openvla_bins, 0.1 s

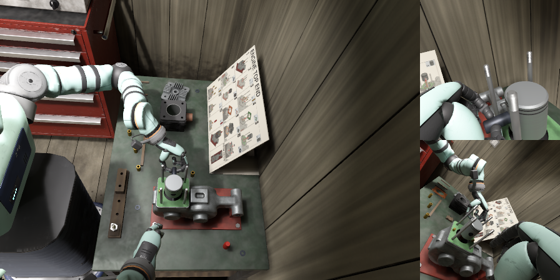R -132 239 679, -5 34 94, 37 -87 33, 49, tips 12 -3 105, 13 82 105, 6 37 62. L -105 98 897, -3 91 42, -100 0 -8, 4, tips 16 -26 91, 15 -48 92, 6 -37 56. Base. Camera 1797, 13 -51 -85

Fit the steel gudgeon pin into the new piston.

128 128 128 128 128 128 156 128 128 128 128 128 128 128 128 128 128 128 128 128 128 128 16 129 129 128 128 126 128 128 128 128 128 128 128
